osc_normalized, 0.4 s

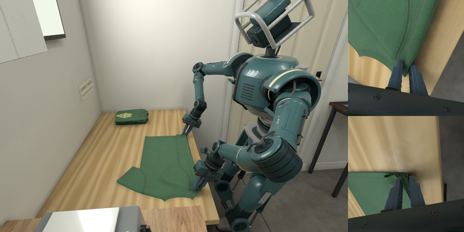R 357 -223 828, 42 0 -91, -91 0 -42, 14. L 360 216 825, 43 0 -90, -90 -2 -43, 14. Base. Camera 496 803 1458, -6 -90 -44, -100 7 -2

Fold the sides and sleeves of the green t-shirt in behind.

[0.000, 0.000, 0.005, 0.000, 0.000, 0.000, 0.52, -0.001, -0.001, 0.006, 0.000, 0.000, 0.000, 0.53, 0.000, 0.000, 0.000]
